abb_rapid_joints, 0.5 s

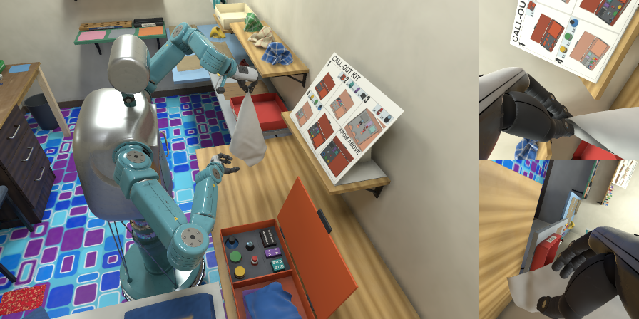R joints 73 67 -87 143 33 -23 -33, 406 -86 200, 82 32 -47, -37 93 0, 39, tips 15 20 124, 21 74 125, 4 74 125. L joints 139 6 -95 89 78 -103 64, 501 43 455, 19 45 -87, -98 6 -18, 0, tips 15 -40 125, 22 -50 126, 6 -46 124. Torso joints 295. Base. Camera 234 -949 1012, 17 73 -66, 97 -23 0
T_ROB_R: MoveAbsJ [73.4,66.9,-86.7,143.0,32.8,-23.0,-32.8], vmax, fine, tool0;
T_ROB_R: g_MoveTo 39.4;
T_ROB_R: Set_thumb [15.0,19.8,124.3];
T_ROB_R: Set_index [21.1,74.2,125.0];
T_ROB_R: Set_middle [4.0,74.3,125.2];
T_ROB_L: MoveAbsJ [138.8,6.5,-94.9,89.3,77.6,-102.7,64.1], vmax, fine, tool0;
T_ROB_L: g_MoveTo 0.0;
T_ROB_L: Set_thumb [15.0,-40.3,125.5];
T_ROB_L: Set_index [22.1,-50.3,125.7];
T_ROB_L: Set_middle [5.8,-45.8,124.3];
Set_torso [294.9];
Set_base [0.0,0.0,0.0];

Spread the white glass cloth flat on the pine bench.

T_ROB_R: MoveAbsJ [73.2,66.9,-86.8,142.9,32.6,-22.9,-32.8], vmax, fine, tool0;
T_ROB_R: g_MoveTo 39.6;
T_ROB_R: Set_thumb [15.2,19.5,124.4];
T_ROB_R: Set_index [21.0,74.3,124.9];
T_ROB_R: Set_middle [4.0,74.4,125.2];
T_ROB_L: MoveAbsJ [142.1,0.8,-101.2,80.4,85.3,-106.1,75.4], vmax, fine, tool0;
T_ROB_L: g_MoveTo 0.2;
T_ROB_L: Set_thumb [18.8,-73.0,110.1];
T_ROB_L: Set_index [18.6,-28.6,115.7];
T_ROB_L: Set_middle [4.8,-37.9,120.2];
Set_torso [295.9];
Set_base [0.0,-0.1,0.0];
